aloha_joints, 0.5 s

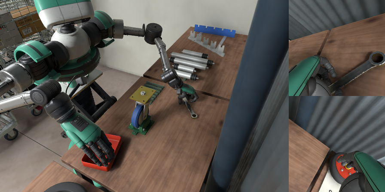R joints 100 83 -73 109 -99 75 -153, 506 -375 254, -1 1 -100, 100 0 -1, 96, tips 15 -13 123, 21 106 124, 4 106 125, -13 107 122, -28 101 104. L joints 85 39 -95 90 43 -83 102, 590 205 1, 0 0 -100, -74 -68 0, 16, tips 18 -25 106, 17 -68 108, 6 -43 74, -10 -40 66, -21 -39 60. Torso joints 235. Base. Camera 852 -610 772, -42 64 -64, 86 51 -6
[1.485, 0.681, -1.665, 1.576, 0.749, -1.444, 1.786, 0.16, 0.018, -0.025, 0.106, 0.017, -0.068, 0.108, 0.006, -0.043, 0.074, -0.010, -0.040, 0.066, -0.021, -0.039, 0.060, 1.751, 1.443, -1.279, 1.898, -1.734, 1.313, -2.673, 1.00, 0.015, -0.013, 0.123, 0.021, 0.106, 0.124, 0.004, 0.106, 0.125, -0.013, 0.107, 0.122, -0.028, 0.101, 0.104, 0.235, 0.000, 0.000, 0.000]

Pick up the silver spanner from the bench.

[1.473, 0.675, -1.665, 1.565, 0.740, -1.436, 1.789, 0.16, 0.018, -0.025, 0.106, 0.017, -0.068, 0.108, 0.006, -0.043, 0.074, -0.010, -0.040, 0.065, -0.021, -0.039, 0.060, 1.750, 1.442, -1.279, 1.897, -1.734, 1.313, -2.673, 1.00, 0.015, -0.013, 0.123, 0.021, 0.106, 0.124, 0.004, 0.105, 0.125, -0.013, 0.106, 0.122, -0.028, 0.104, 0.102, 0.235, 0.000, 0.000, 0.000]
